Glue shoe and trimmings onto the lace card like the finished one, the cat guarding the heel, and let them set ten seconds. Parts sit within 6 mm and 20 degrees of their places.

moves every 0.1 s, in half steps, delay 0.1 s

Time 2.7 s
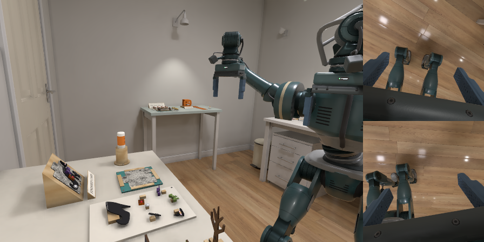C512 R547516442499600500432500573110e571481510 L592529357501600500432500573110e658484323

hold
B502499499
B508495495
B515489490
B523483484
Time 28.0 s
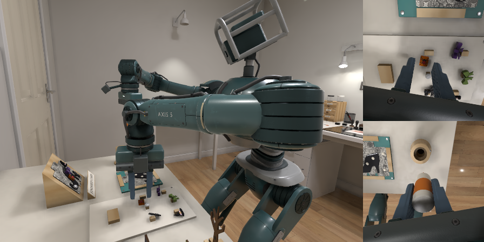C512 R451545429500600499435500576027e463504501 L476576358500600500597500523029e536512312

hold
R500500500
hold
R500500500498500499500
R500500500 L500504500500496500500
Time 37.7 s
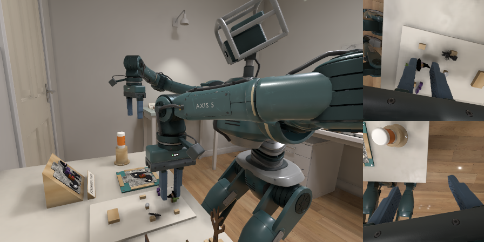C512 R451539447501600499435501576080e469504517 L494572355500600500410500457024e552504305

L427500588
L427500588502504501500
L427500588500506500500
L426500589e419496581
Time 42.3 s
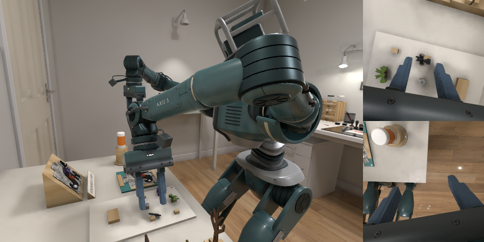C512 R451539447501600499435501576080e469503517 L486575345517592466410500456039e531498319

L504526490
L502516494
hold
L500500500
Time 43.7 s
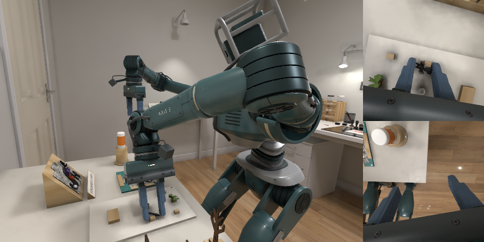C512 R451539447501600499435501576080e469503517 L487579344516593466410500457028e532501318

hold
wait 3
L500480500
L499460504500506500500
L492456522504532498500
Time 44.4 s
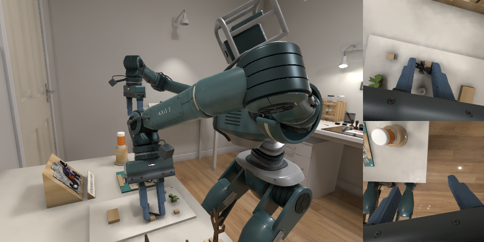C512 R451539447501600499435501576080e469503517 L487578344517593466410500457027e532500317

L483470541508564497500e499478510
L476486556511588496500
L475496563511596496500
L474502567512600495500
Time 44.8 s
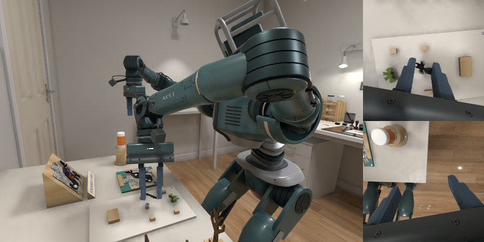C512 R451539447501600499435501576080e469504517 L484571351505594467400503495027e532496319

L474502570512602495500e492504503
L475502571512604495500e492506503
L475500571512604495500e492510503
L478500571509604492500e486514507
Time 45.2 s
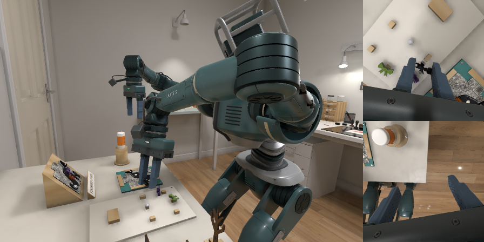C512 R451539447501600499435501576080e469503517 L479572365487597479422504563027e530497320

L480500570506604490500e478512516
L482500569502602489500
L482500567498602487500
L484502568495604488500
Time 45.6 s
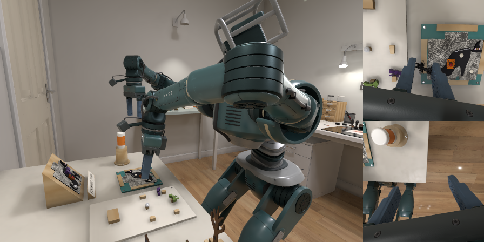C512 R451539447501600499435501576080e469504517 L474572380485599495484502599027e526500323

L483502565495604488500e457512547
L483500565495604488500e457508553
L483500565494602489500
L487506558495594490500
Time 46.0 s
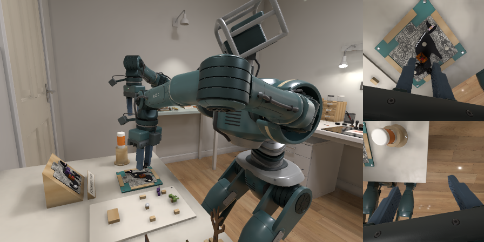C512 R451539447501600499435501576080e469504517 L471572393493600501555503583027e517503332

L489512546495580490500
L494522529498548493500
L497530513498518499500
L499524502
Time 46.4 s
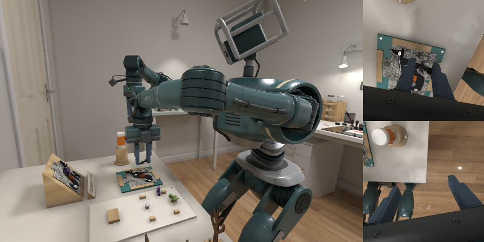C512 R451539447501600499435501576080e469504517 L468574403500600500591500542027e510507342

hold
L500502500500500500500
L500500500
L500502500
L501508498
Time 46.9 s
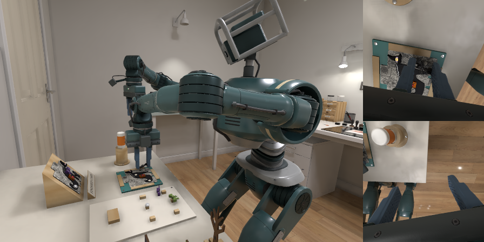C512 R451539447501600499435501576080e469504517 L468577404500600500591500541027e510509342

L501514498
L501512498
L500506500500500500510
L500500500500500500507
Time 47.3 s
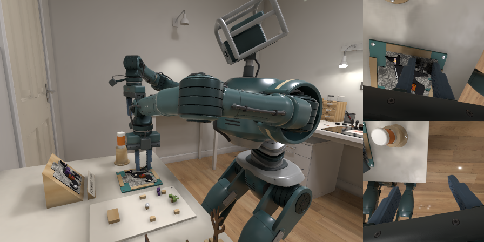C512 R451539447501600499435501576080e469504517 L468579403500600500591500541028e510510342

hold
hold
hold
hold
L500480500e503484500
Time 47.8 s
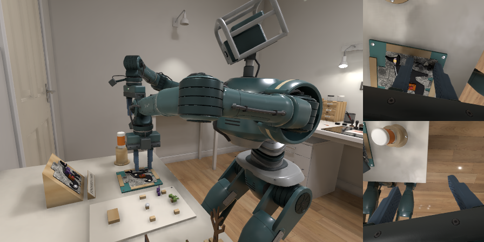C512 R451539447501600499435501576080e469504517 L468579403500600500591500541034e510510342

L502462494500494497500e507476495
L512462471495470490500e512476486
L520476443492442482504e515480479
L530488423488420474500
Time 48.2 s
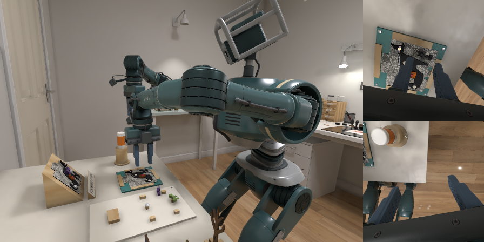C512 R451539447501600499435501576080e469504517 L470573400504600498585498553034e511507341

L534494415487410473506
L536498412486406470500
L535498417486408470507e527500460
L533500422485412471500e530494462
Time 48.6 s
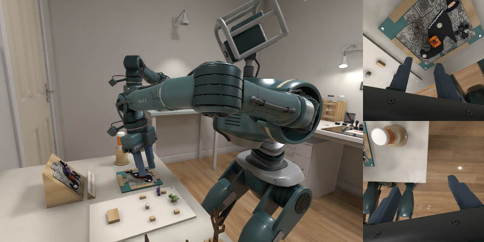C512 R451539447501600499435501576080e469504517 L477572382526597499535492593041e516505333

L529498430485420474500
L521500445490440481500
L514500462493458486500
L507500482498480493500
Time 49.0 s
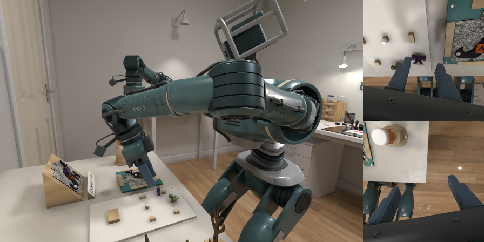C512 R451539447501600499435501576080e469504517 L482572369540591508484499599041e522505326

hold
L500500500500500500500
hold
L502502501
L504510501500498500500
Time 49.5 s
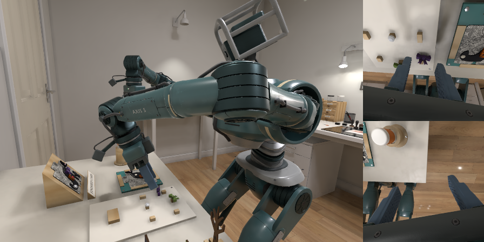C512 R451539447501600499435501576080e469504517 L483572368541591510478500598041e523506324

L509520502
L510524504500496500500
L510524504
L510522504500496500500
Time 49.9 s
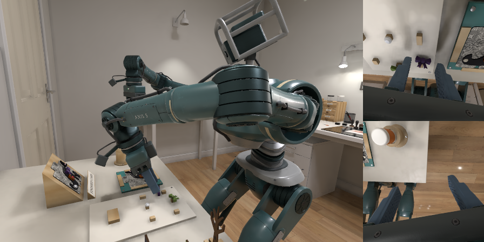C512 R451539447501600499435501576080e469504517 L485575368541591510476500597041e524507323

L509520502
L504512501500498500500
L502506501
hold
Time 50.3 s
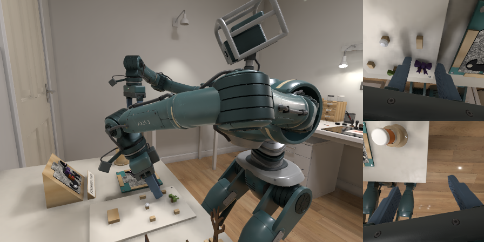C512 R451539447501600499435501576080e469504517 L486579369541591511474500597041e524509322

L500500500500500500493
hold
hold
hold
L500500500500500500496
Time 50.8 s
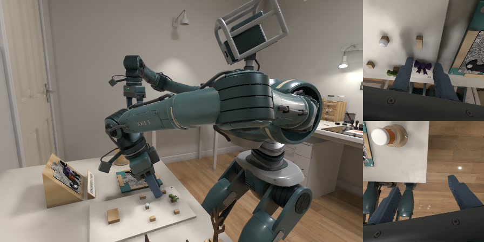C512 R451539447501600499435501576080e469504517 L486579369541591511474500597034e524509322

hold
L500500500500500500493
hold
hold
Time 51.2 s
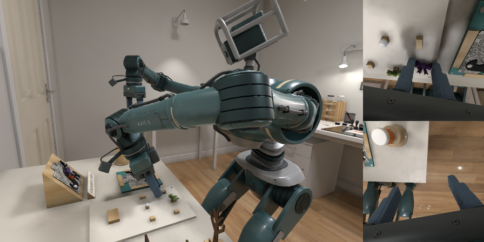C512 R451539447501600499435501576080e469504517 L486579369541591511474500597028e524509322

hold
hold
L497498500498498509500
L494494498496496517500e513480491
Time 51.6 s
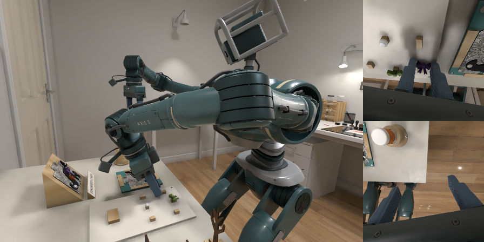C512 R451539447501600499435501576080e469504517 L486579369541591511474500597025e524509322

L493494496492494528500
L492494493490492533500
L494496495489492538500
L493496496486490541500
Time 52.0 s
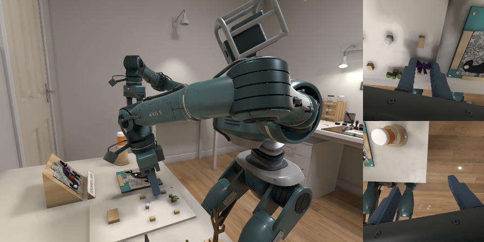C512 R451539447501600499435501576080e469503517 L485578368521598507470500595024e529505319

L493500496485490542500
L493502496483490544500e526476488
L493502496485490542500e521474494
L493500496483490541500
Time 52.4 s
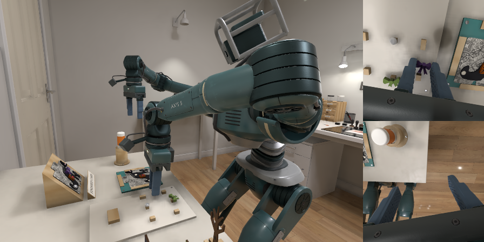C512 R451539447501600499435501576080e469504517 L483578367490599496463500593024e535500316

L495502496483492538500
L494504498486492535500
L494504498489494528500
L496502499490496521500
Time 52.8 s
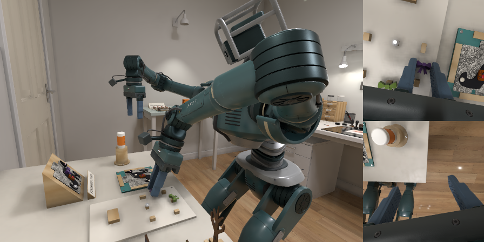C512 R451539447501600499435501576080e469504517 L482578367466592484458500591024e536497316

L498502499494498513500
L500500500498498506513
hold
hold
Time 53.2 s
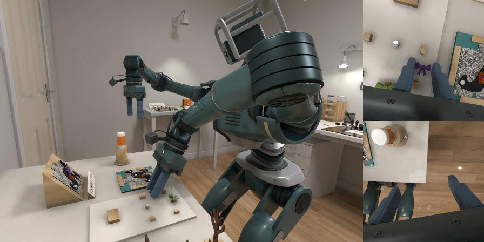C512 R451539447501600499435501576080e469504517 L482579367459589480456500590033e535498316

hold
L500500500501500498500
L500500500505500491500
L500498500509500481500
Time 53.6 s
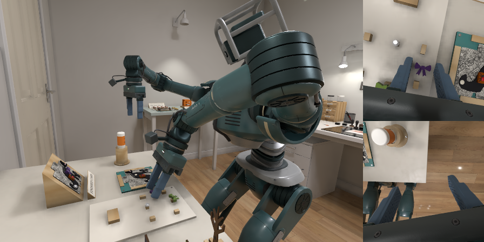C512 R451539447501600499435501576080e469504517 L482579367460589481456500590037e535498316

L500496500513500469503
L500492500517500462504
L502490501520500459500
L503490503519500463500e493506502
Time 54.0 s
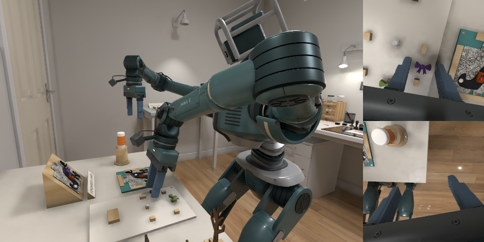C512 R451539447501600499435501576080e469504517 L482577366481598490456501590041e536498316

L503492503515500471500e492504503
L502496501510500479500e492506503
hold
L500500500503500497500
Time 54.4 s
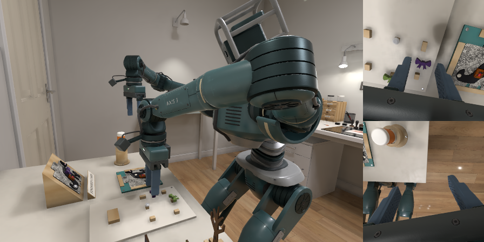C512 R451539447501600499435501576080e469504517 L482576367500600500456500590041e534499317

hold
hold
L500506500
L500514500500498500500
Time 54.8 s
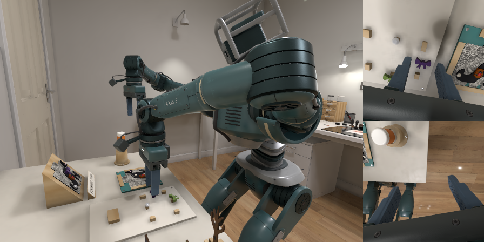C512 R451539447501600499435501576080e469504517 L482576367500600500456500590041e534499316

L500518500
L500514500500498500500
L500508500
hold
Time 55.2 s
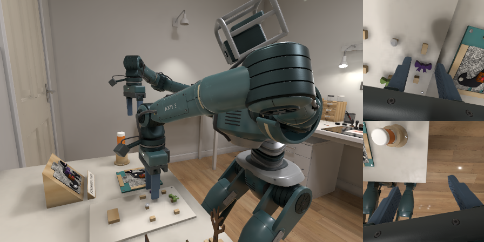C512 R451539447501600499435501576080e469504517 L482579367500600500455500589041e533501316

hold
L500500500500500500493
hold
hold
hold
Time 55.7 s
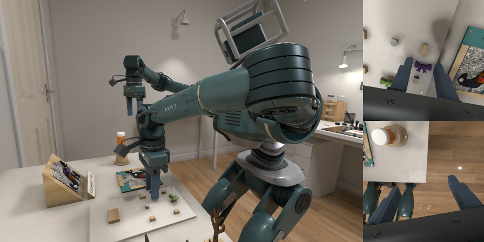C512 R451539447501600499435501576080e469504517 L482579367500600500455500589034e533501316

L500500500500500500495
hold
L500500500500500500494
hold
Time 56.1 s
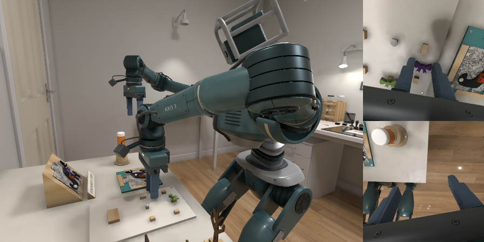C512 R451539447501600499435501576080e469504517 L482579367500600500455500589029e533501316

hold
hold
hold
L500478500500500500497
